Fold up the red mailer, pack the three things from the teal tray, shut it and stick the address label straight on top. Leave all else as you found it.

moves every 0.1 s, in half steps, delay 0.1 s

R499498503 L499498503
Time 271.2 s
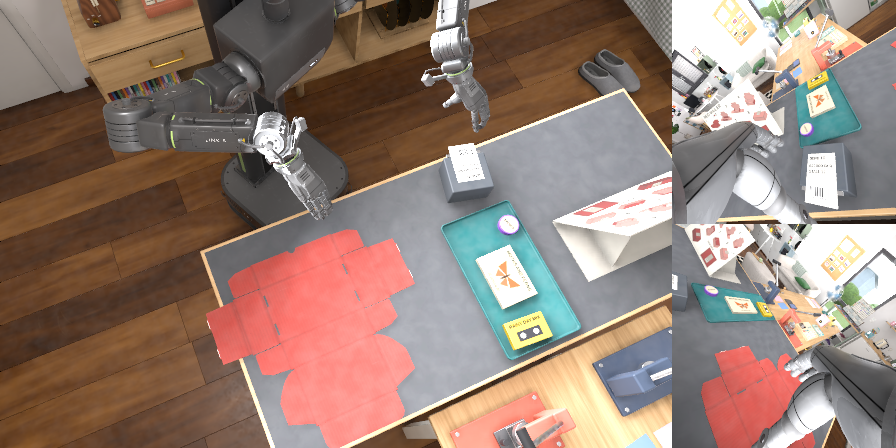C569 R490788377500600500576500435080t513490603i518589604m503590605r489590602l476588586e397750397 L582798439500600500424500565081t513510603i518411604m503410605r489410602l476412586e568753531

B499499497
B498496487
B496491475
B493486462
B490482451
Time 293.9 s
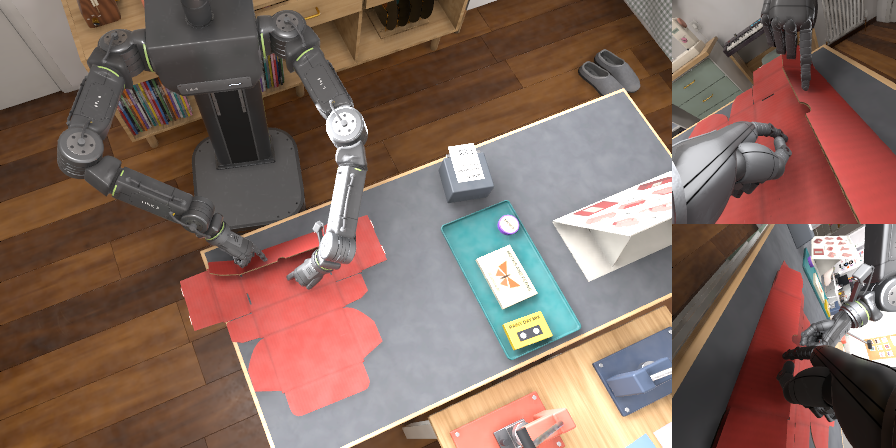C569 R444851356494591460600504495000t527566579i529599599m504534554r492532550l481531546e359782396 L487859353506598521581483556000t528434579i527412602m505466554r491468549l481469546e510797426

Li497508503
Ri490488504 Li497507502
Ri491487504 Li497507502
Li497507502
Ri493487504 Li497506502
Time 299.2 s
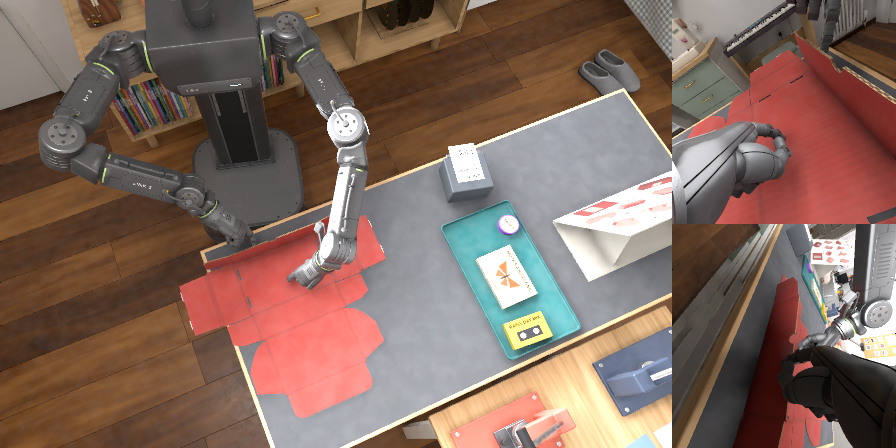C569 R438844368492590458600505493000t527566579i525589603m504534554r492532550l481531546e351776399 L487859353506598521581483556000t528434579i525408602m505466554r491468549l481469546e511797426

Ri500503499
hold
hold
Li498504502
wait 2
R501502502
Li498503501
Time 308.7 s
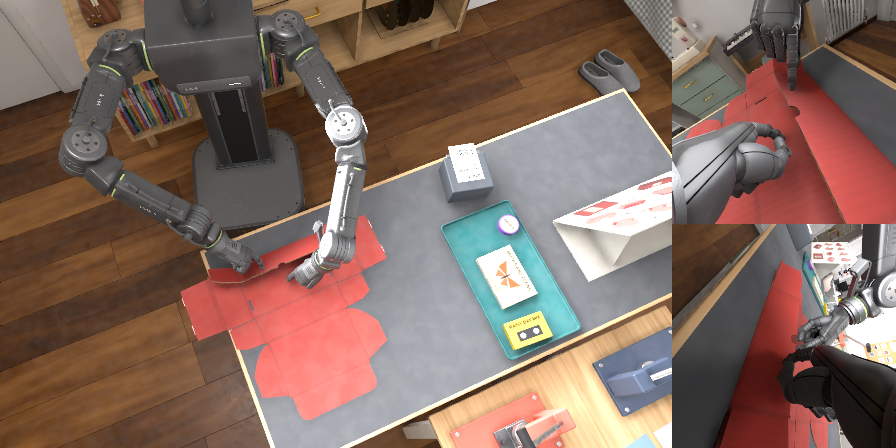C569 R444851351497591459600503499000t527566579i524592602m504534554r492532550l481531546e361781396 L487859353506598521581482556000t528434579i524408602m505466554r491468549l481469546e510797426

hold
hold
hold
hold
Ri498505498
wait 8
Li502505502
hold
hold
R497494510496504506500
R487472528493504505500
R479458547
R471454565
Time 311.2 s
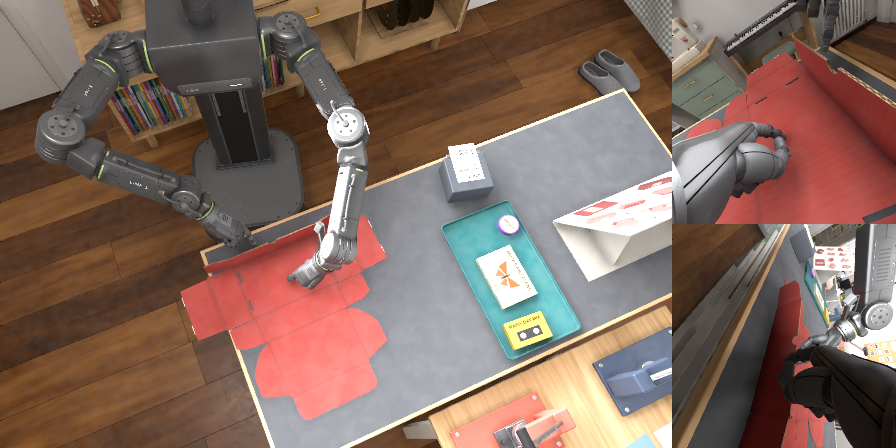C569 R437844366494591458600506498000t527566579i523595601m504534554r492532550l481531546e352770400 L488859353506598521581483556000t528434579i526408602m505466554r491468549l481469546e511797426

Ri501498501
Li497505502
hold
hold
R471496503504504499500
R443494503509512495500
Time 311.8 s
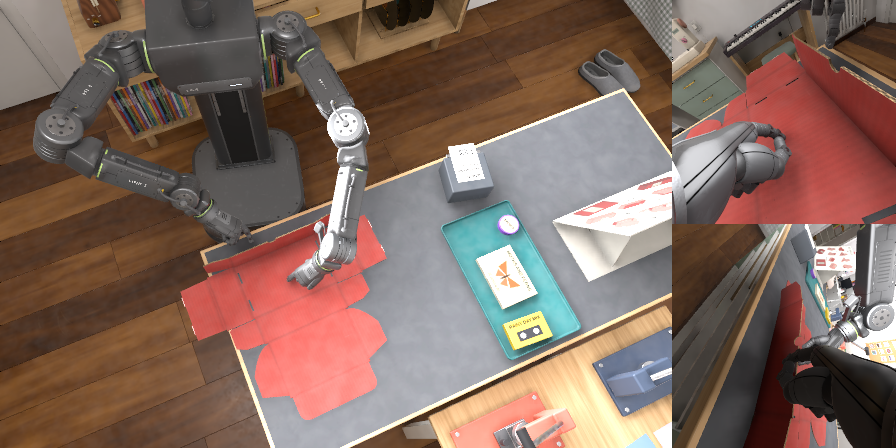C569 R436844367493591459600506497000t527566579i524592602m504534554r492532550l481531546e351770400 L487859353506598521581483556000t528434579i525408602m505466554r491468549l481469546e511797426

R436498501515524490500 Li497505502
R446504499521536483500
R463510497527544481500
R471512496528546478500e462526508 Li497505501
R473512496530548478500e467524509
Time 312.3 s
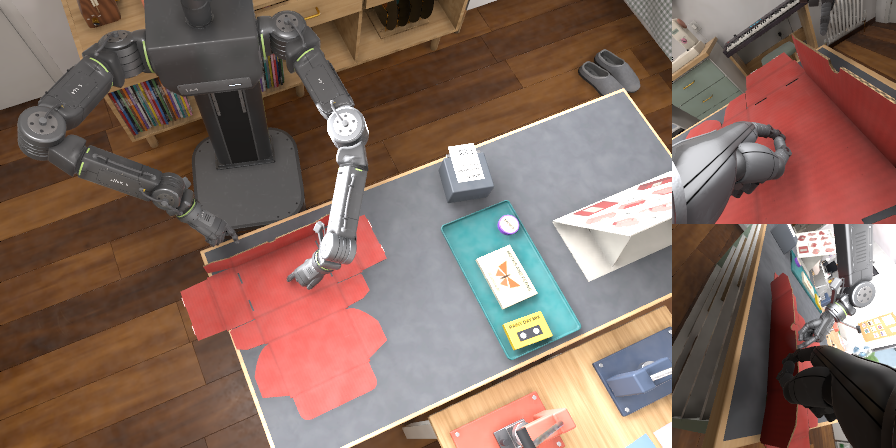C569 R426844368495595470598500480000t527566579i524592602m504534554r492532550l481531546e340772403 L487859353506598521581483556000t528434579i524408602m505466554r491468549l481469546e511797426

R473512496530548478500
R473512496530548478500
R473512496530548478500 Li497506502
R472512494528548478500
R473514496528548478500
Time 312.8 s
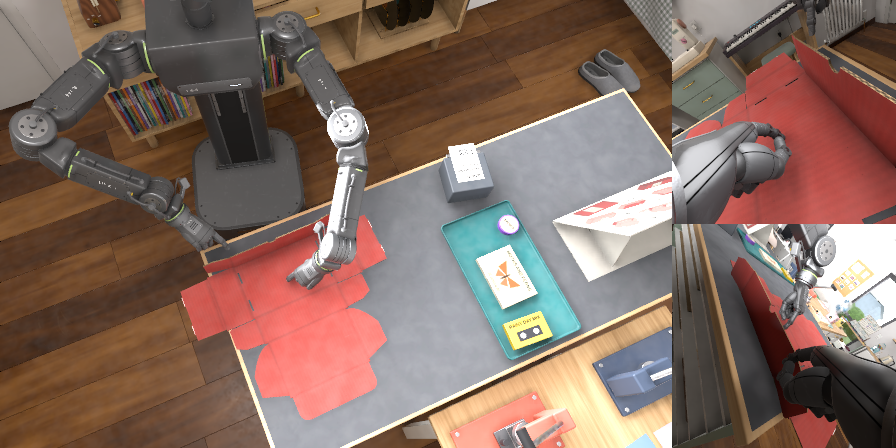C569 R421847368504600492585492448000t527566579i524592602m504534554r492532550l481531546e333778405 L487859353506598521581483556000t528434579i524408601m505466554r491468549l481469546e511797426

R471514496528548478500 Li497506502
R473514497528544478500
R480510497520532484500 Li497507503
R490504497512518491500
R497502499 Li497506503
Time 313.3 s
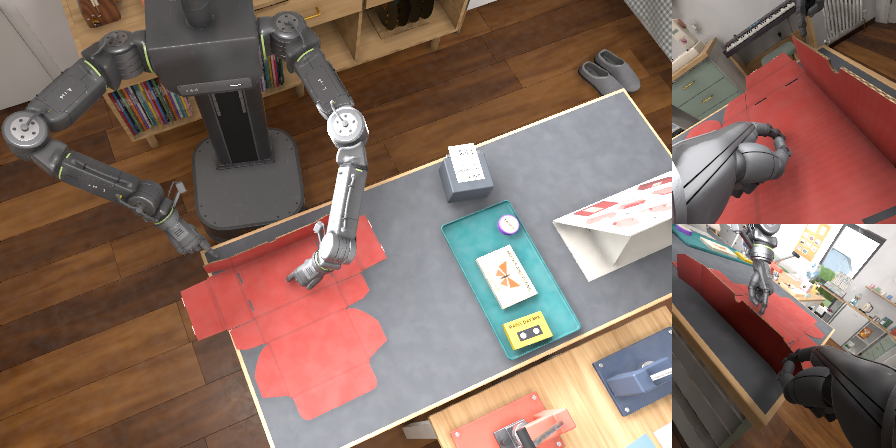C569 R416849368519598508563494423000t527566579i524592602m504534554r492532550l481531546e326784408 L487859353506598521581483556000t528434579i524408602m505466554r491468549l481469546e511797426

Li497505502
hold
Li497504501
Rt500499502i499500500
Rt499487513i498499501m500499510r500498504l500500501
Rt495462526i496498501m500509534r500497520l501496511
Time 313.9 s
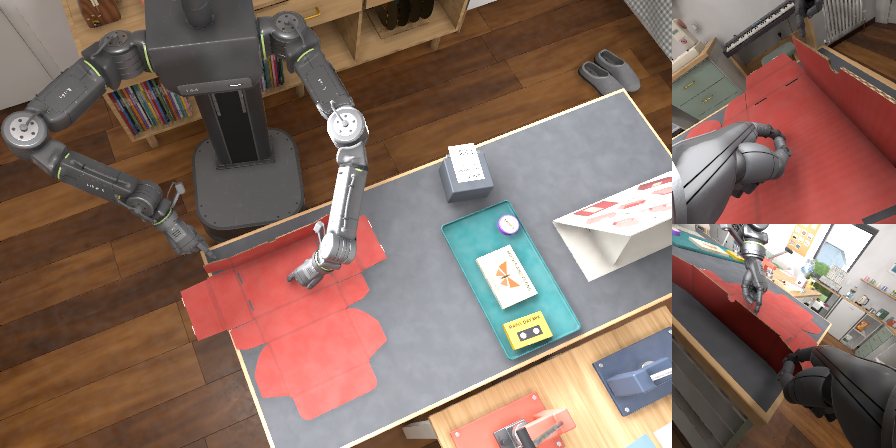C569 R415849367520598509560495420000t527565580i524592602m504533554r492531550l481531546e326785408 L487859353506598521581483556000t528434579i524408602m505466554r491468549l481469546e511797426

Rt490440524i495497502m499535548r498521547l500506535
Rt488439511i495498501m499554538r498553548l496535544
Rt490458500m499547518r498555530l495556528
Rt494478496l497546507
Rm500510499r500516498l497526494
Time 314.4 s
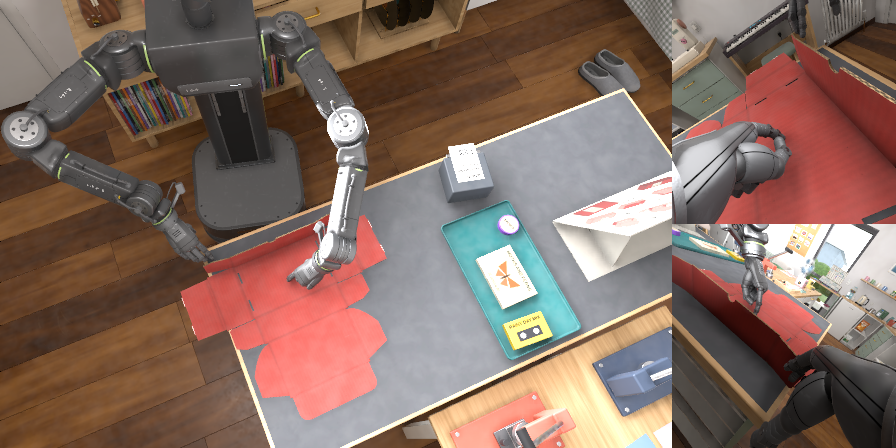C569 R415849367520598509560495421078t515495605i518588605m503584606r490578604l478571592e326785408 L487859353506598521581483556000t528434579i524408602m505466554r491468549l481469546e511797426

Rr500509498l499511495
hold
hold
R505504492t500508501i500497500m500496500r500497500l500496502
R510508481t500514501i500491500m500490500r500490500l500491504
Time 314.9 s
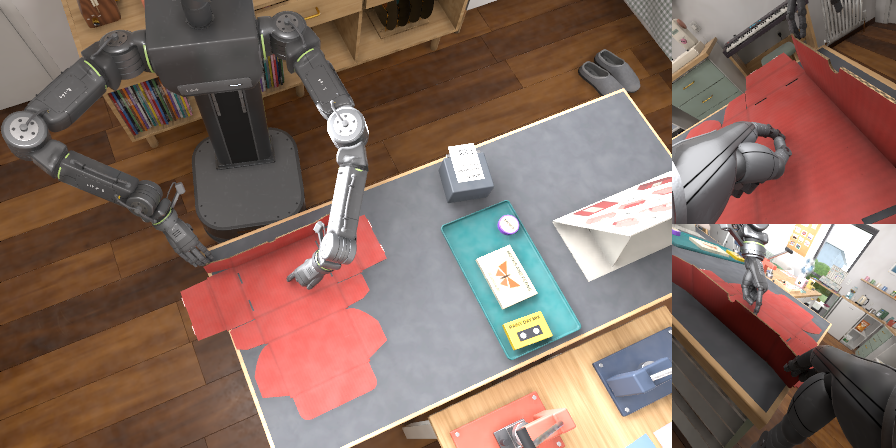C569 R415849367520598509560495421080t513490603i517588605m503590605r489590602l476587586e326785408 L487859353506598521581483556000t528434579i524408602m505466554r491468549l481469546e511797426

R513512473t500515501i500489500m500487500r500488500l500490505e523496487
R516512468t499507500i500492499m500487500r500488500l500495502
R515508456501500497500t499504500m500495500r500495500l500497501
R516502440504500494500t500503500r500496500
R524500435505500492500t500501500i500497500m500499500
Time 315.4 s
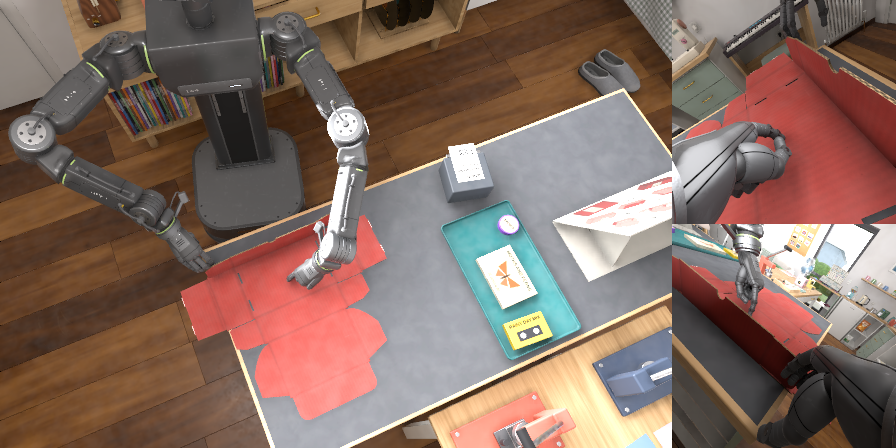C569 R418851361521597510561495421057t512505604i517575605m503574605r490575602l477575591e330784405 L487859353506598521581483556000t528434579i524408602m505466554r491468549l481469546e511797426

R534498438507500491500m500498500
R546498448507502491500
R555498459507504491500
R563498476503508492500e560504477
R567498489500512496500e557490482
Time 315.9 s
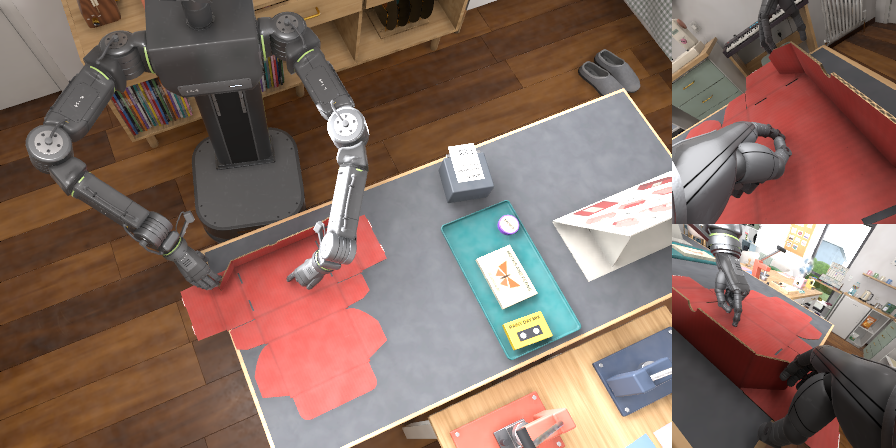C569 R426851350527595515560496420053t513506604i517571605m503572605r490574602l477575592e339787401 L487859353506598521581483556000t528434579i524408602m505466554r491468549l481469546e511797426

R566498505499514498500i501502500m500501500
R563500514500516500500i501503500
R560504517503514503500i501503500 Li497504502
R559506514508510505500i501503500
R542504508
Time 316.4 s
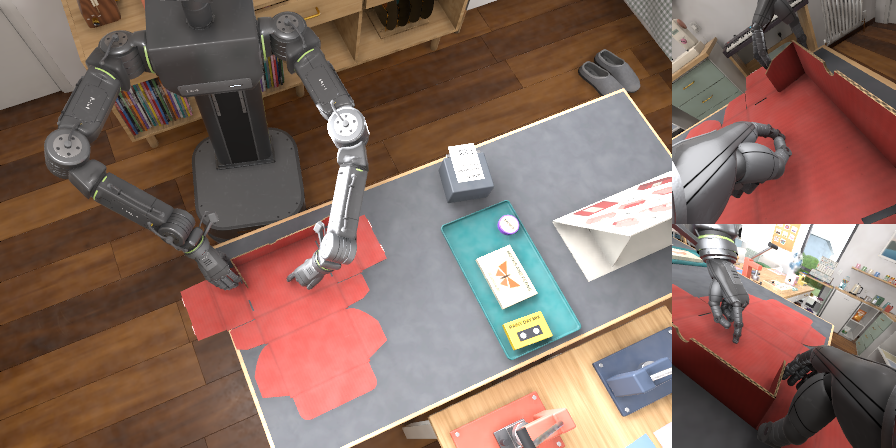C569 R439851351529595513552496414054t513506604i517573605m503573605r490574602l477575592e350785398 L487859353506598521581483556000t528434579i524408602m505466554r491468549l481469546e511797426

R523504504 Li498504501
R507502502 Li497503501
hold
R500500500 Li497504502
Ri500499500
R503500501t500506500i500494500m500495500r500494500l500495500
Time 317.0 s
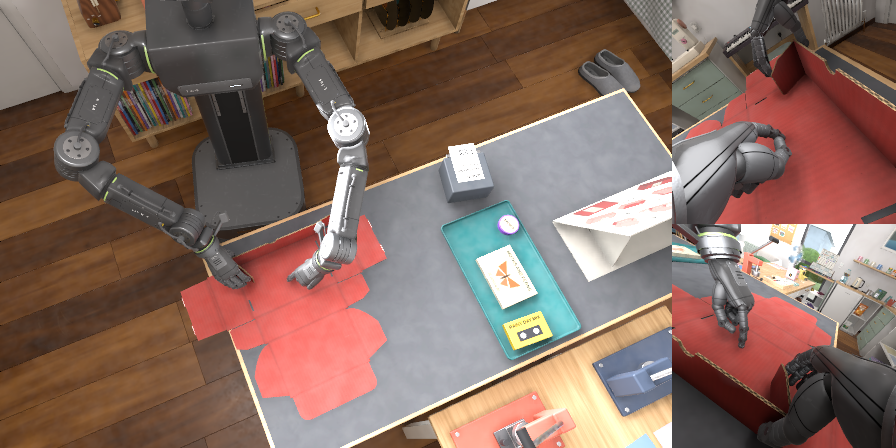C569 R443851352527595515550500414055t513506604i518574605m503573605r490574602l477575592e355785396 L487859353506598521581483556000t528434579i524407602m505466554r491468549l481469546e511797426

R503500503t500512500i500488500m500489500r500489500l500489500 Li497504501
R507500506t500501500i500487500m500488500r500488500l500489500 Li497505501
R510500509i500488500m500489500r500489500l500490500 Li497504501
R513500512t501506500i500499500m500502500r500498500l500499500
R515502516t502521497i500498499m500502499
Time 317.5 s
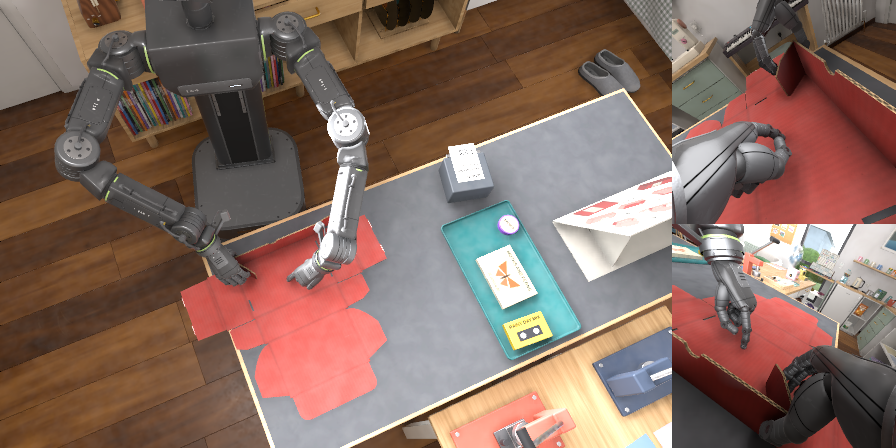C569 R444851353527595515550500414039t512508604i518560605m504559605r490559602l477561592e356785396 L487859353506598521581483556000t528434579i524408602m505466554r491468549l481469546e511797426

R513502516t502523496i500496498m500501499e508494499
R510500515t502514498e512494498
R511500513t503513498i500492499
R511500511t504514497i500492498
R508500510t503515496i500492498m500498499
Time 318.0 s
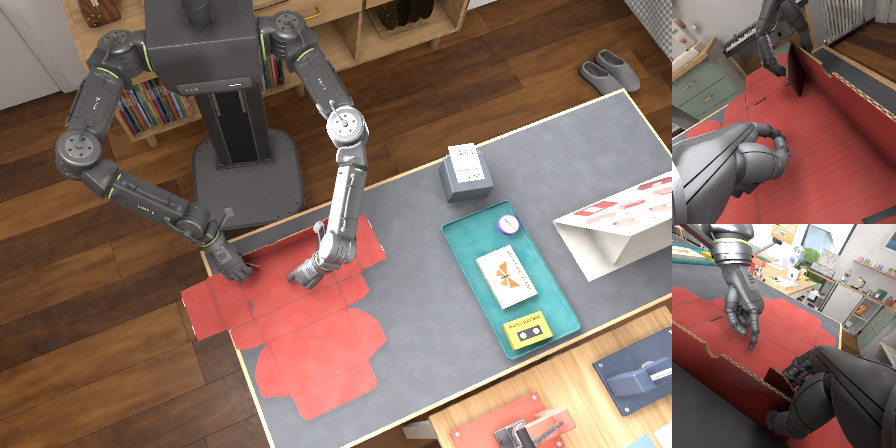C569 R446851356527595515550500414027t511520604i518557604m504561604r490562602l477563592e357784396 L487859353506598521581483556000t528434579i524408602m505466554r491468549l481469546e510797426

R505500509t503517495i500492498m500497499
R504500509i500494499
Rt504520493i499488497m500491499r500495500l500495500
R502498506t504518494i499488496r500491500l500491500
Rt503514495i500488496m500492499r500491500l500491500
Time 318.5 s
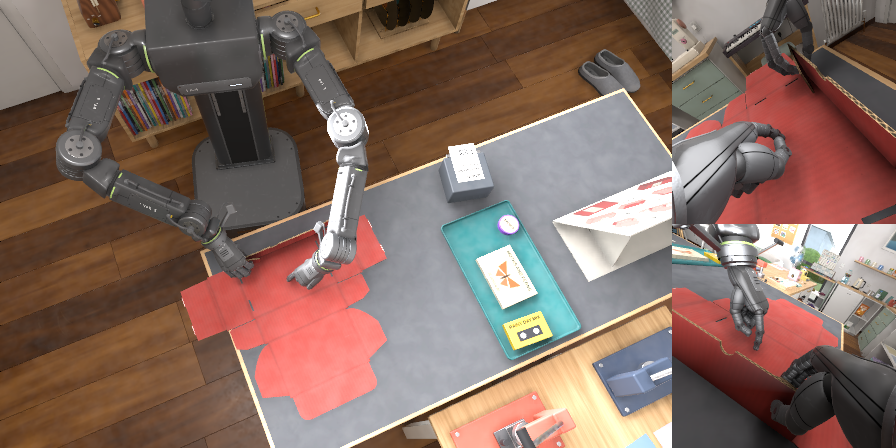C569 R447851358527595516550500414010t512530601i517551603m504554603r490559602l477561592e357784396 L487859353506598521581483556000t528434579i524408602m505466554r491468549l481469546e511797426

Rt502511497i500491498m500496500r500493500l500493500
R501500502t502505500i500496500r500495500l500495500
R501500502t501501500i500498500m500501501
Rt501499501i501500500m500502502r500498500
Rm500501502r500497500l500497500
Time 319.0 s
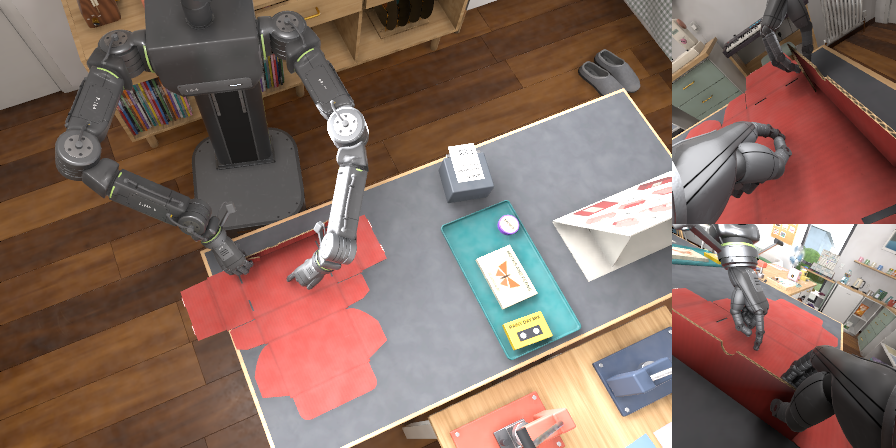C569 R447851358527595515550500414006t512531602i517550604m504549603r490550602l477551592e357784396 L487859353506598521581483556000t528434579i524408602m505466554r491468549l481469546e511797426

Rt500498501i500500501
Rt500498501
Rr500499500
Rr500499500l500499500
Rr500498500
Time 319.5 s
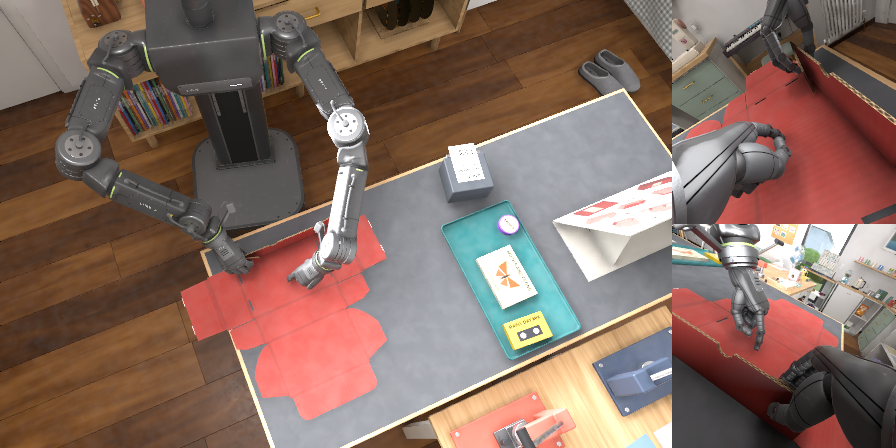C569 R447851358527595515550500414011t513527604i517551605m504550605r490547602l476548592e357784396 L487859353506598521581483556000t528434579i524407602m505466554r491468549l481469546e511797426

hold
Rt499500500
hold
hold
hold
R499500496
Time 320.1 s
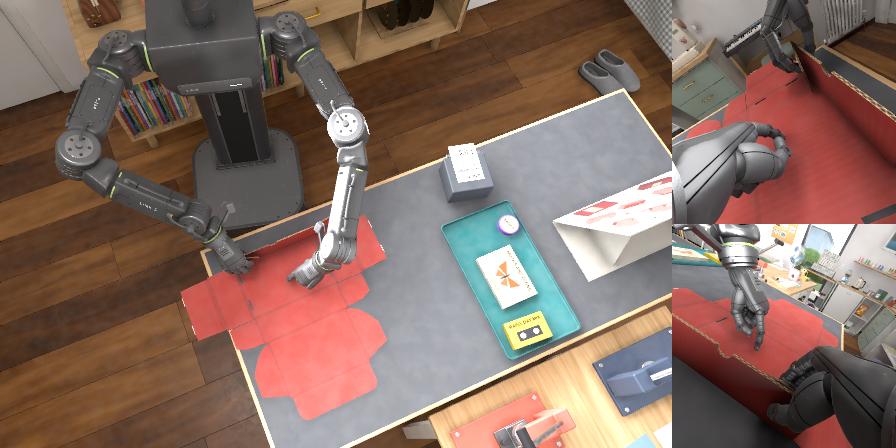C569 R447851358527595515550500414012t512526604i517551605m504550605r490545602l476548592e357784396 L487859353506598521581483556000t528434579i524407602m505466554r491468549l481469546e511797426

R498500494i501500500 Li497505502
R496500489t500499500i500501500
R493500488t500499500m500502500r500502500l500502500
R489500483t500499500i499502500m500503500r500503500l500503500
R485502482t499499500i500502500m500503500r500504500l500504500
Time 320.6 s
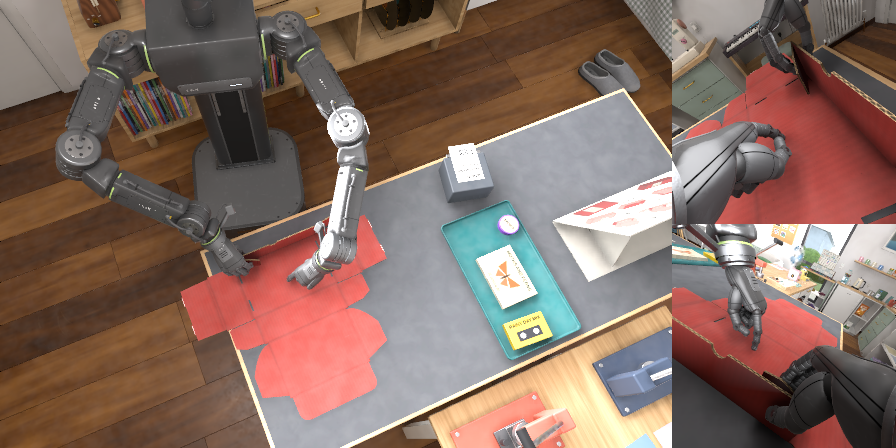C569 R446851357527595516550500414017t513522605i518552605m504551605r490546602l476548592e357784396 L487859353506598521581483556000t528434579i524407602m505466554r491468549l481469546e511797426

R481502479t499497499i500506500m500506500r500506500l500506500
R477502479t499492499i500511500m500511500r500515500l499514500
R473500474t499486499i500515500m500515500r500519500l499517500
R468498474t500480499i500517500m500517501r500522500l501520499
R467484474t500483499i500514500m500515500r500516500l501514499
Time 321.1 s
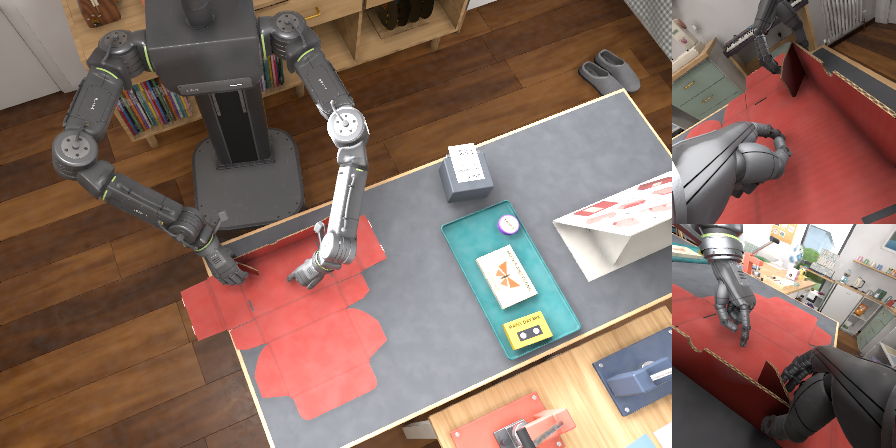C569 R442851352527595515550500414043t512510604i517566605m503565605r489564603l475566592e355785397 L487859353506598521581483556000t528434579i524408602m505466554r491468549l481469546e511797426

R469472475498498501500t500494500r500511500l502508499 L504510505503498492500
R482464481494488507500l501504499 L509488507503490492500
R500464489489474511500t500503501e507482502 L518464508504478494500
R516466496485462517500l500502499 L530456510502462495500
R520466503481458518500 L538460515501448497500i501499500
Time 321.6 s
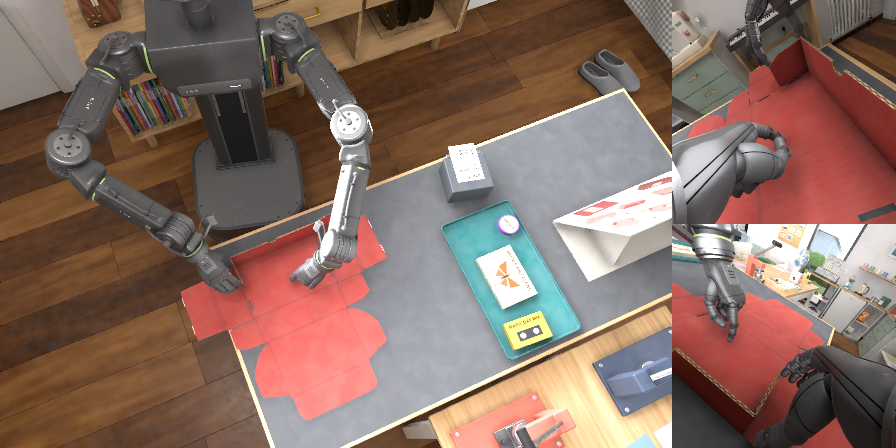C569 R438846348523596514557499418065t512500604i517577605m503578605r489578603l477578591e352783397 L489857353506597523577481561000t528434579i522412603m505466554r491468549l481469546e513795427

R520466503481456518500 L544470519500438500500i502496499
R520468501481456518500 L546478519500436500500i502496498e546464542
R522470500481458518500 L545482517501434502500e540466536
R525472499480460516500 L544484515501434502500i501499499e533462536
R548484501485466512500 L543482518499434503500
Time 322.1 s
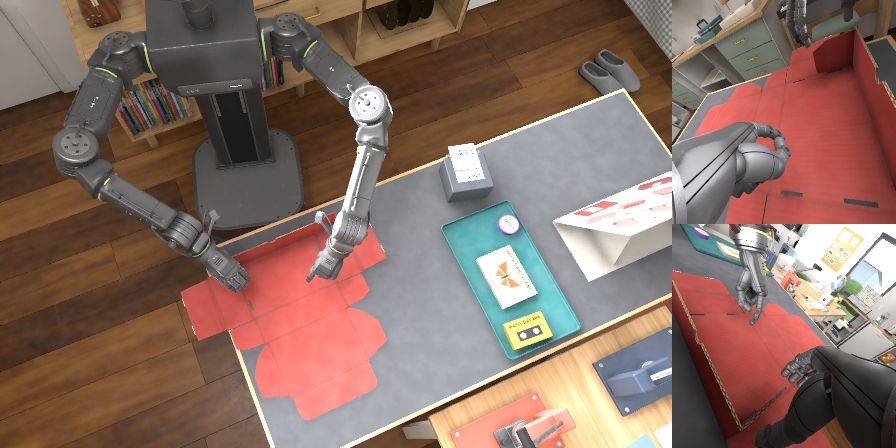C569 R442840347506600506580498440064t512501605i517577605m503578605r489578603l477579590e357782397 L498851356496597524544480587000t528434579i524408602m505466554r491468549l481469546e523787436

R571496500489476511500 L543482518498436501500
R601512500494486507500 L543482518498436501500
R616528500 L545484517501436502500
R613554504 L545482517501434502500e520486529
R598578509 L548486518501436502500e522500528
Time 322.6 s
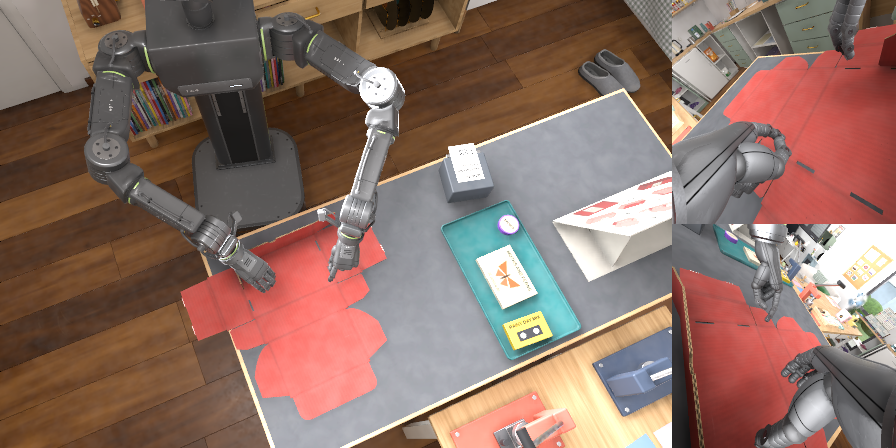C569 R459841346500600501588501452064t512501605i517577605m503578605r489578603l477579590e373785396 L507848359485597519501481598000t528434579i524408602m505466554r491468549l481469546e530780443

R571596511 L556498517500446500500
R545600511 L571518518500460500500
R522586507e541572516 L589542519500476500500
R508566503e521562515 L597556518
R501538502 L576546514
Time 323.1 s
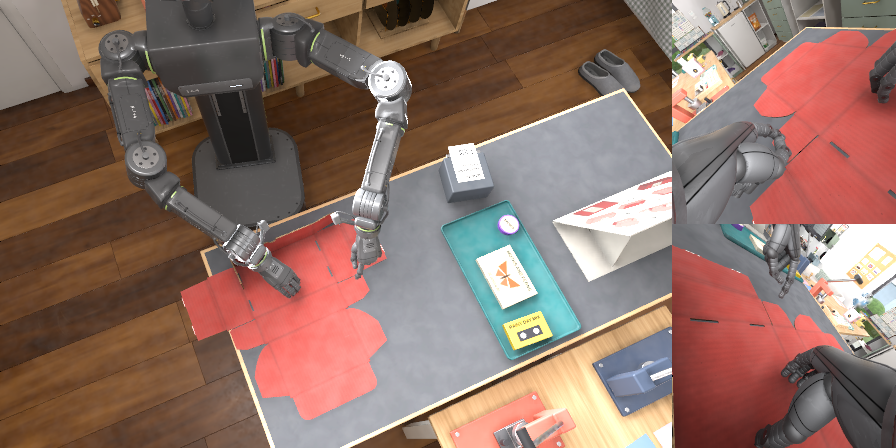C569 R472859348500600500588500452064t512501605i517577605m503578605r489578603l477579590e390798399 L521851362479597513470481594000t528434579i524408602m505466554r491468549l481469546e534781449

R497520503
L513510501499500498500
Rm500501501
Ri501501500
Rt501501500m500502501
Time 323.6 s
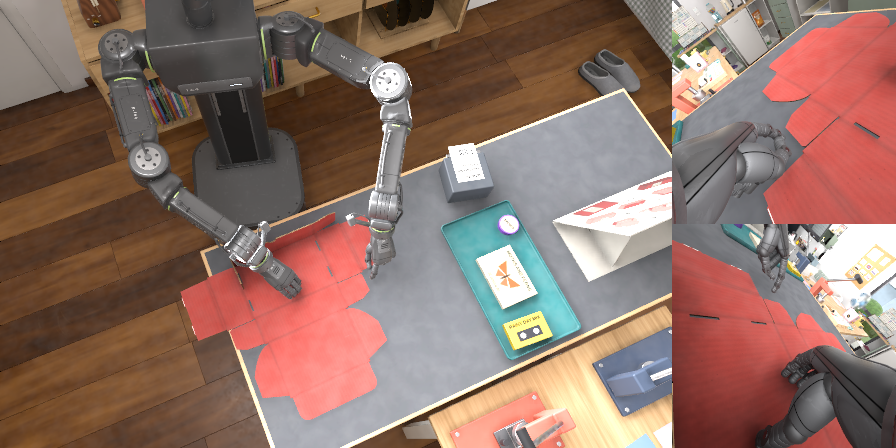C569 R472860348500600500587499451064t512501605i517577605m503577605r489578603l477579590e392802400 L528856363479597513470481593000t528434579i524408602m505466554r491468549l481469546e536785451

hold
Rt502501500
Rm501503502 L497498499
Ri501501500
hold
Rt502502500
Rm500504502
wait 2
Rm500505502
Rt502503501 L501502497
L499514496
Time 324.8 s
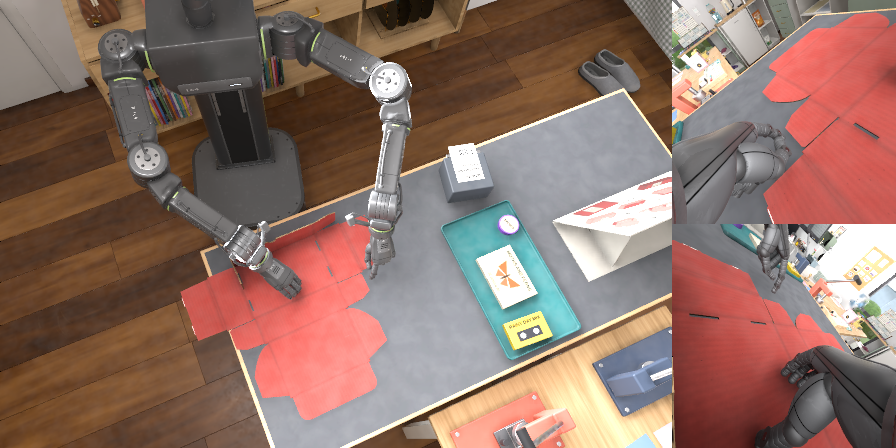C569 R472860347501600499588499452064t512500604i518578605m503577605r489578603l477579590e391802400 L528855363479597513470481593000t528434579i524408602m505466554r491468549l481469546e536785451

L497526497
L494528496
Rm500506502 L492522495
L486512492
L482504492
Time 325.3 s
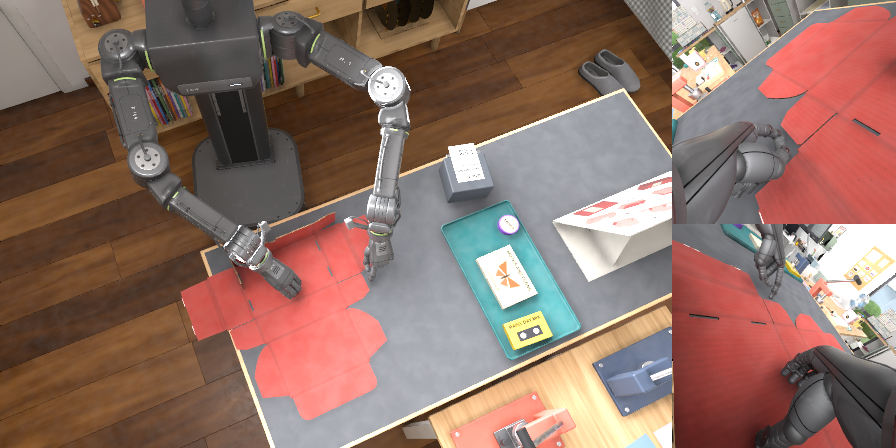C569 R472860347501600499588499452064t512500604i518578605m503576605r489578603l477579590e391802400 L527860362479597513470481593000t528434579i524408602m505466554r491468549l481469546e535787449

Rt502503501m500507501 L484498493501500497500
L490494495503500497500
L494490496504500494500
Rt503503500 L494486496503502492500
Rt502502500i499499500m500505501 L492480495505502490500i503500500
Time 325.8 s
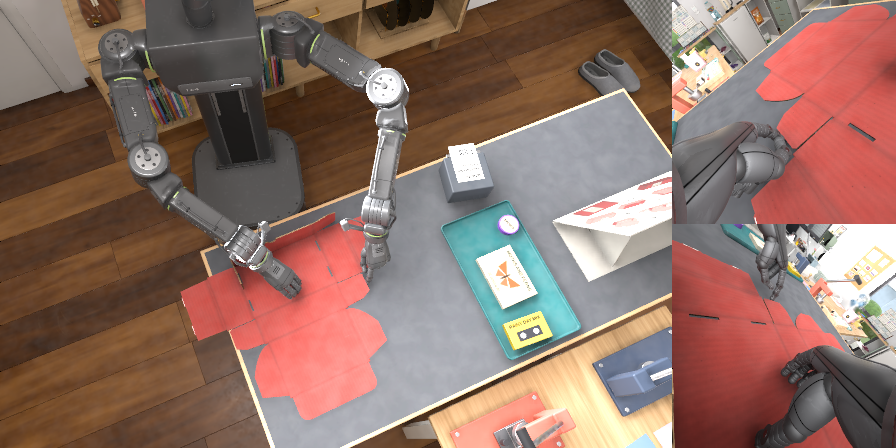C569 R472860347501600499587499452064t512501605i518578605m503576605r489578603l477579590e391802400 L526859362481597514469481593000t528434579i522408602m505466554r491468549l481469546e534786448

Rt501506500i499497500m500500501 L488476496508502486500
Rt501511500i499493500m500498500 L487472494509502484500
Rt501510500i500495500 L484472493509502484500i504499500e485484484
Rt501508501i500498501m500500501 L482472492508502482500e485488482
Rt501507501i500499501 L479472491509502484500i505500500
